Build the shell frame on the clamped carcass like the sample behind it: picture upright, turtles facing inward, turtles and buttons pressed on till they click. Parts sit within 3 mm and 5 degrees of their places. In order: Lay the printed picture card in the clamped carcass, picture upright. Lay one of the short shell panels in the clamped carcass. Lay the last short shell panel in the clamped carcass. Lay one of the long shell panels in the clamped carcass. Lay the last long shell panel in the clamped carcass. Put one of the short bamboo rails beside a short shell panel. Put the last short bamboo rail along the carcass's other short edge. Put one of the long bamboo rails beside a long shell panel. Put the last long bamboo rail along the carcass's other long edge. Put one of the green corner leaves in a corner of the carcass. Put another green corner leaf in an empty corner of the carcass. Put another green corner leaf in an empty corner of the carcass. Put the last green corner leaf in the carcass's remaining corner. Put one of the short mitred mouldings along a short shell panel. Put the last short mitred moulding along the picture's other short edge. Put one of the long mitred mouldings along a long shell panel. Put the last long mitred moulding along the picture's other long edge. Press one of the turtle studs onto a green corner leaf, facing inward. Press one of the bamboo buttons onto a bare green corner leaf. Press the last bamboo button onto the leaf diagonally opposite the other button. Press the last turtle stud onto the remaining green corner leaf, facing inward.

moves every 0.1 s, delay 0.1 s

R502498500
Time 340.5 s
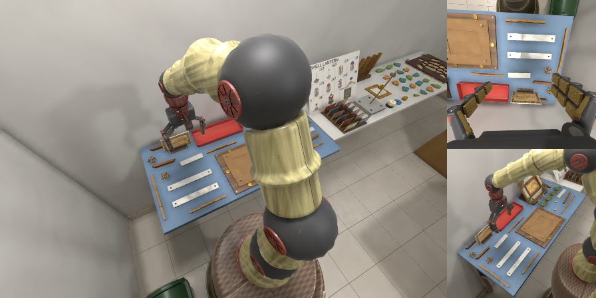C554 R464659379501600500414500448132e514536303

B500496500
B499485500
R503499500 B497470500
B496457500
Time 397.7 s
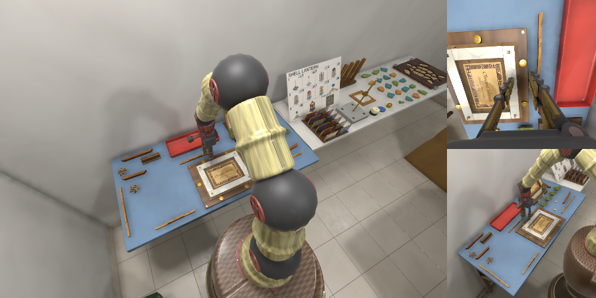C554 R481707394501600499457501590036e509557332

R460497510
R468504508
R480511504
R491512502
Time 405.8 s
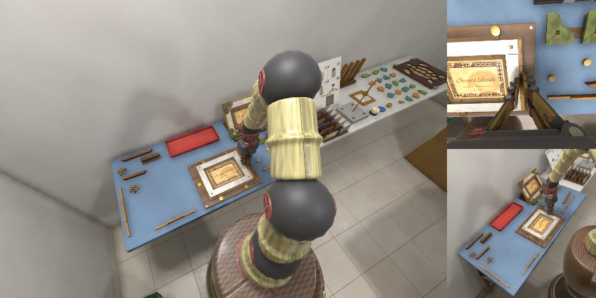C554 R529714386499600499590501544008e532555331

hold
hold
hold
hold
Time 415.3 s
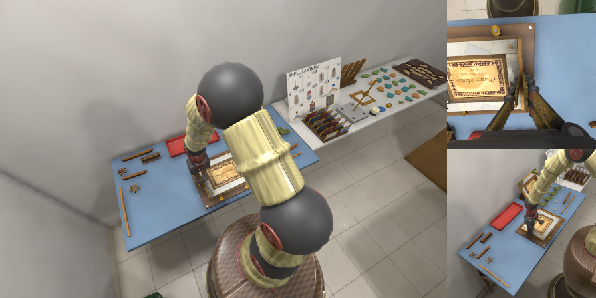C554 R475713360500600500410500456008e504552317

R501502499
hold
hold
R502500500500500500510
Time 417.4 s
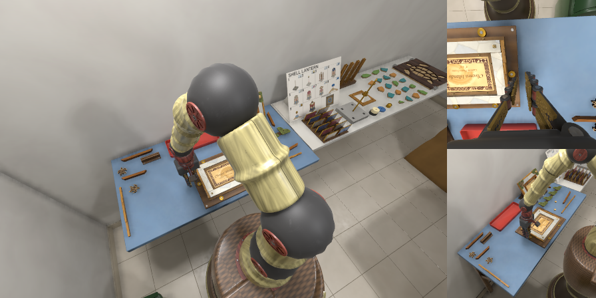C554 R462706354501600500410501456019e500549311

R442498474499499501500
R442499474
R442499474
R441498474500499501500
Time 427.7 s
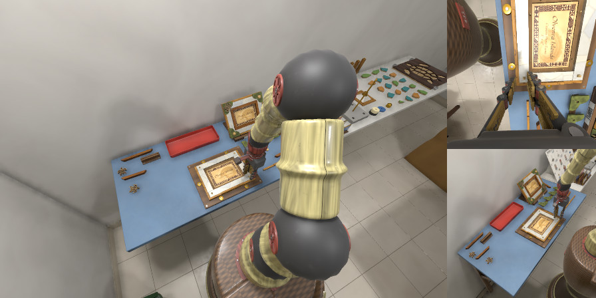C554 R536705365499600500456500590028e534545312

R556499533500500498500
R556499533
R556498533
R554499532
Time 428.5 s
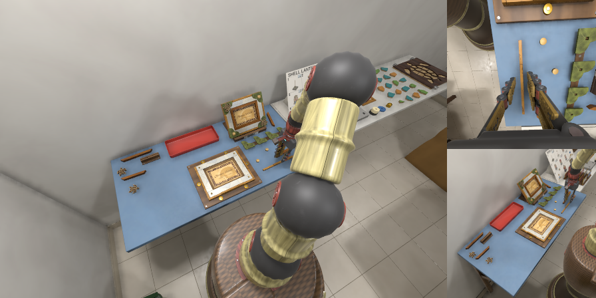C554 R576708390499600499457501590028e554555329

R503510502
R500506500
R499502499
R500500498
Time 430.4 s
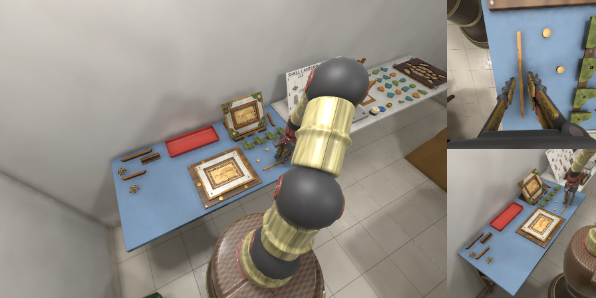C554 R578716391500600499457501590028e557560335

R500506499
hold
hold
R499498499500500500472
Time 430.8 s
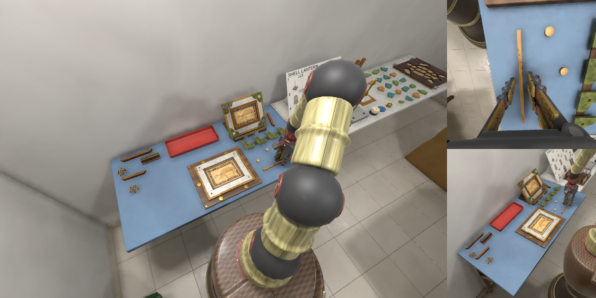C554 R578719391500600499457501590028e557562336

hold
hold
hold
hold
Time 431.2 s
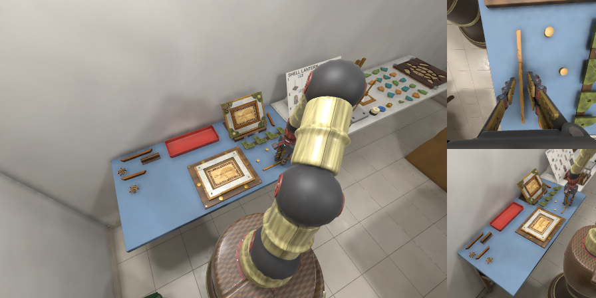C554 R578719391500600498456501590027e557562337

hold
hold
hold
hold
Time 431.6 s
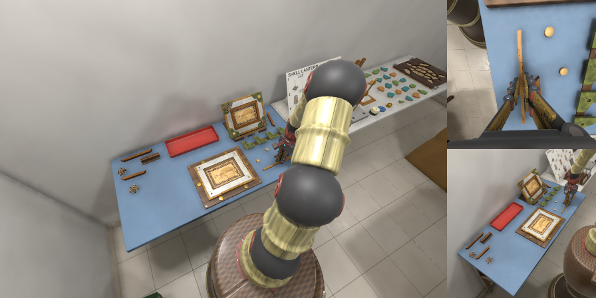C554 R578719391500600499457501590008e557562337

hold
hold
hold
R500493498
R498488498
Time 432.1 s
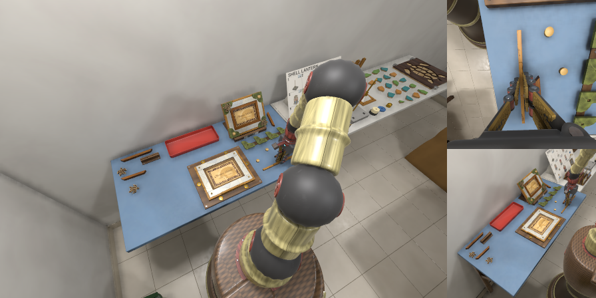C554 R578719391500600499457501590008e557562337

R491481499
R479476499
R463473500
R449474500
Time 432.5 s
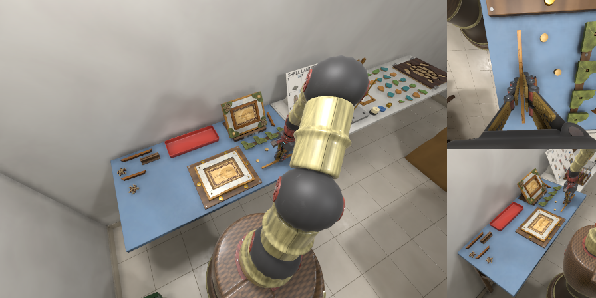C554 R574712391500600499457501590008e554558333

R441479500
R439485501
R438492501
R438497501
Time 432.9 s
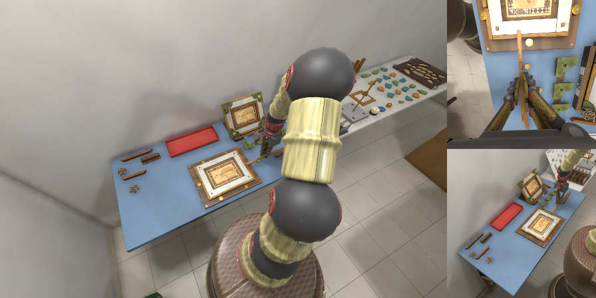C554 R552704392501600499457502590008e542552329

R437499500501500501500
R437499500
R436498500
R437498501
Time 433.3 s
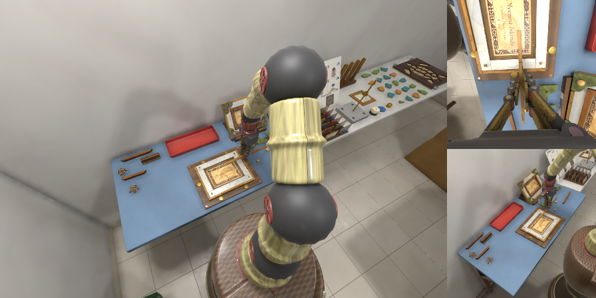C554 R527704392502600499457501590008e530552328

R437499501
R439499501
R447502500
R457505500
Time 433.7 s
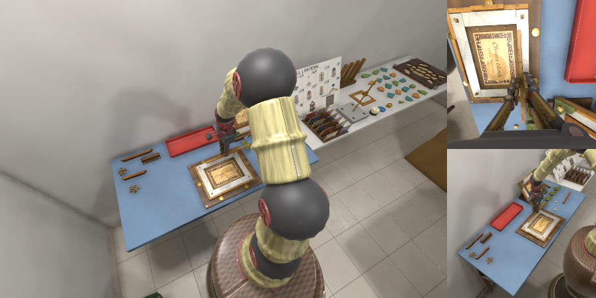C554 R501704393502600499456501590008e518553329

R473508500
R486509500
R496508500
R500506499
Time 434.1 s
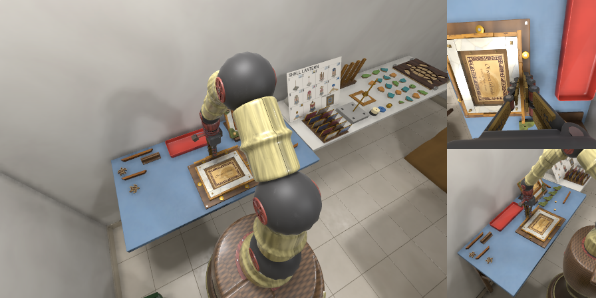C554 R489707393501600499456501590008e512556331

R501502500
hold
hold
hold
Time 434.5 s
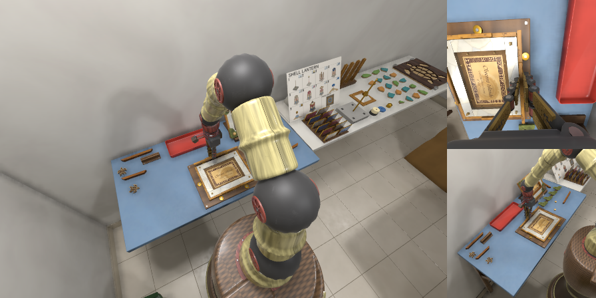C554 R488709393501600499457501590008e511557332

hold
hold
R502498500
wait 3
R500502499
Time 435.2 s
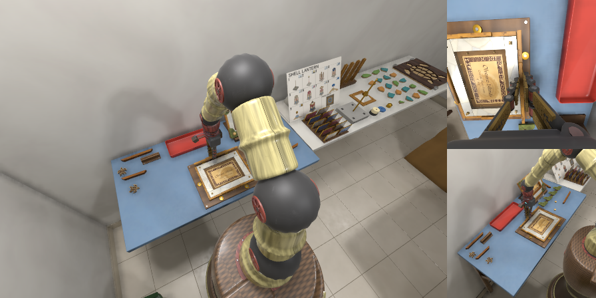C554 R488709394501600499457501590008e511557332

R499505498
R499506498
R499505499
R500503498
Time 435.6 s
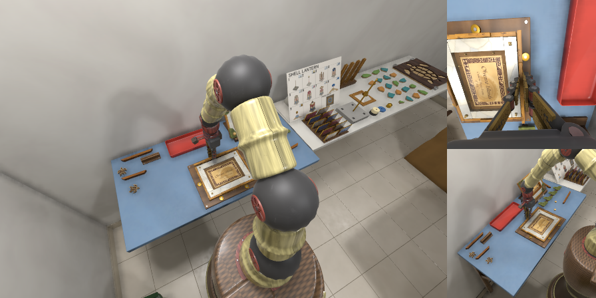C554 R488711393501600499456501590008e511558333

R501502497
R502501497
R502501498
R501501499
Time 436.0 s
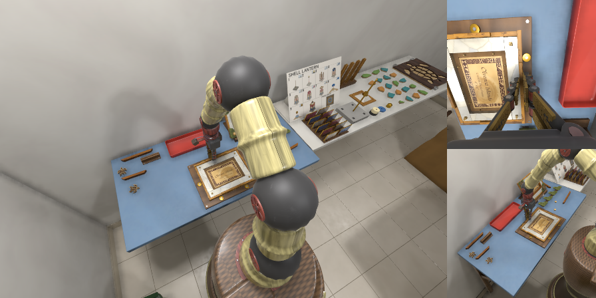C554 R488712393501600500456501590008e511559334

R501502499
R500502499
R501502499
hold
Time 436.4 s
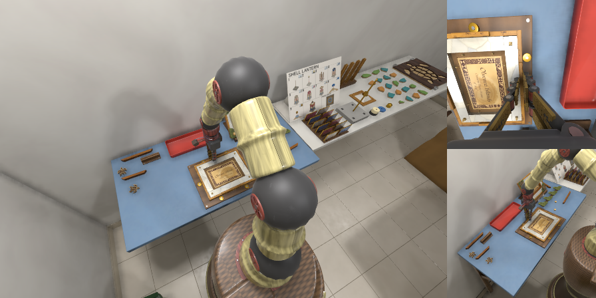C554 R488714392501600499456501590008e510560334

hold
R501500499500500500510
hold
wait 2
R501500499
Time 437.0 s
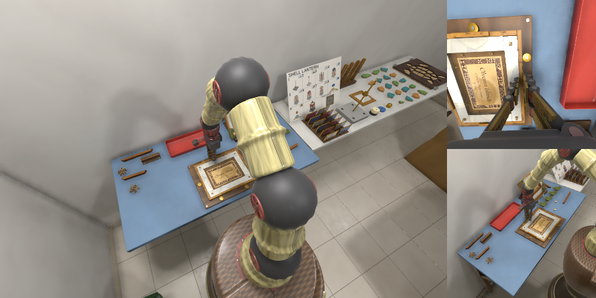C554 R488714393501600499457501590010e510560335

hold
hold
hold
R501496499
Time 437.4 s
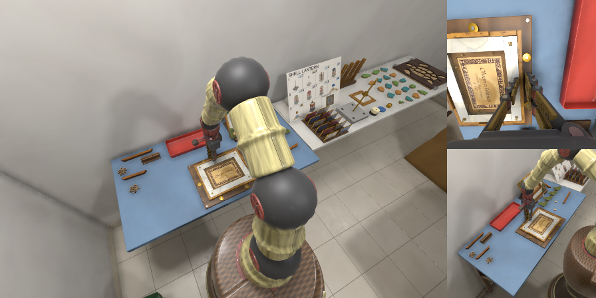C554 R488714393501600499457501590017e510560335

R502491499500499500500
R509484503500494500500
R519481508500488500540
R533482516500479500540
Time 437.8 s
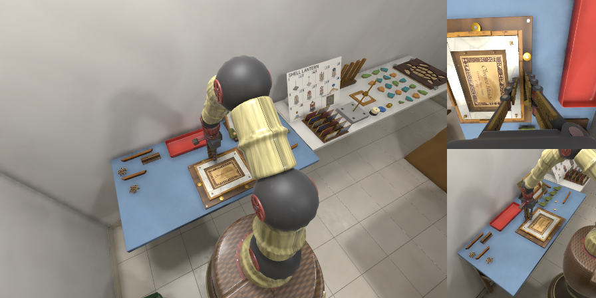C554 R490711393501600499454501589018e512558333

R544487522500472500540
R552492526500467500540
R555497527500465500540
R556498527500464500540
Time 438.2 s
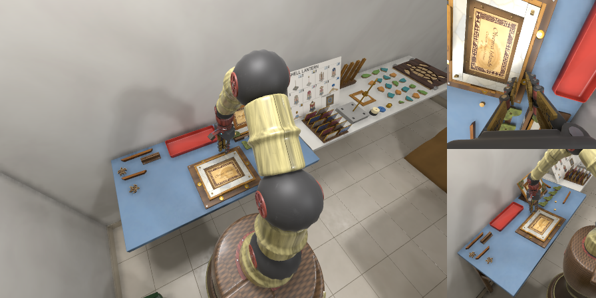C554 R506706402500600499425501566024e520557335

R556499527500463499538
R555498527500463499500
R555499526500464499500
R555499527501464499500
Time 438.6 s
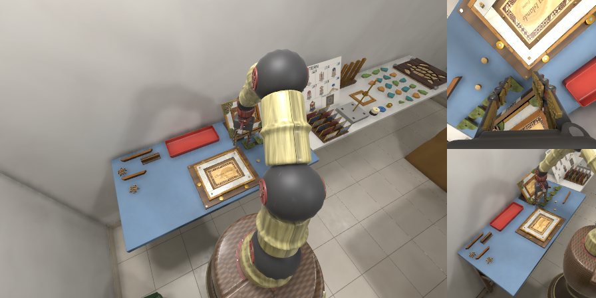C554 R528706413500600498402500519058e531560341

R553499526501465499500
R546502522501469499500
R537505518501475499500
R523509511501484499500
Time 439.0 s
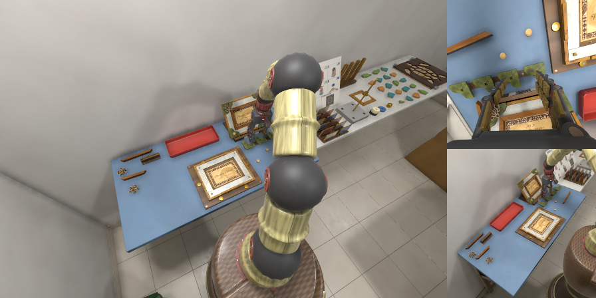C554 R550706424500600499404499471069e541565347

R511511505500492499500
R503509500500497499500
R500506499
R500501499501500500500
